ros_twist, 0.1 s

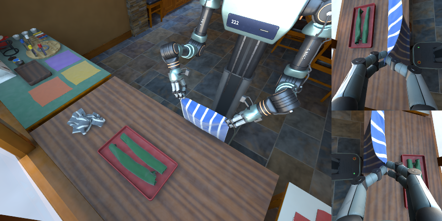R 458 -128 1096, 23 54 -81, 96 -1 27, 0, tips 0 -8 144, 12 6 145, -12 9 146. L 459 135 1097, 22 -55 -81, -96 1 -26, 0, tips 0 4 142, 12 -6 144, -12 -6 145. Base. Camera 979 168 1724, -49 -38 -78, -61 79 0

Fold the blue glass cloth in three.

right_twist: {linear: {x: 0.069, y: -0.002, z: -0.048}, angular: {x: -0.10, y: -0.03, z: -0.02}}
right_gripper: {position: 0.001}
right_thumb: {thumb_x: 0.000, thumb_y: 0.000, thumb_z: 0.000}
right_index: {index_x: 0.000, index_y: 0.000, index_z: 0.000}
right_middle: {middle_x: 0.000, middle_y: 0.000, middle_z: 0.000}
left_twist: {linear: {x: 0.068, y: -0.001, z: -0.047}, angular: {x: 0.07, y: -0.07, z: 0.04}}
left_gripper: {position: 0.000}
left_thumb: {thumb_x: 0.000, thumb_y: 0.000, thumb_z: 0.000}
left_index: {index_x: 0.000, index_y: 0.000, index_z: 0.000}
left_middle: {middle_x: 0.000, middle_y: 0.000, middle_z: 0.000}
cmd_vel: {linear: {x: 0.000, y: 0.000}, angular: {z: 0.00}}
